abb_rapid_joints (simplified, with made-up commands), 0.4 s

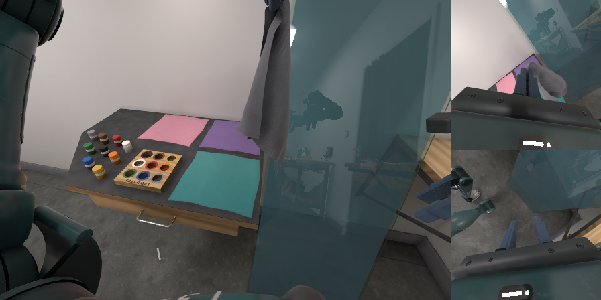R joints 119 61 -103 121 101 -83 -14, 412 -226 991, 20 10 -98, 94 -30 16, 34. L joints 130 29 -76 106 75 -102 27, 457 96 1276, 85 6 -52, -35 -69 -64, 3. Torso joints 316. Base. Head 22 38. Camera 109 32 1257, 73 30 -61, 38 -93 0
T_ROB_R: MoveAbsJ [118.6,61.0,-102.6,120.5,101.1,-83.3,-14.1], v10, fine, tool0;
T_ROB_R: g_MoveTo 34.0;
T_ROB_L: MoveAbsJ [130.0,29.3,-75.9,105.8,74.9,-101.9,26.9], v10, fine, tool0;
T_ROB_L: g_MoveTo 2.5;
Set_torso [316.3];
Set_base [0.0,0.0,0.0];
Set_head [22.1,37.9];

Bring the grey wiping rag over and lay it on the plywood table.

T_ROB_R: MoveAbsJ [118.6,60.8,-102.6,120.6,101.1,-83.4,-13.9], v200, fine, tool0;
T_ROB_L: MoveAbsJ [130.0,29.6,-75.8,106.0,74.9,-101.8,27.0], v200, fine, tool0;
T_ROB_L: g_MoveTo 3.3;
Set_base [-12.1,-72.4,-0.5];
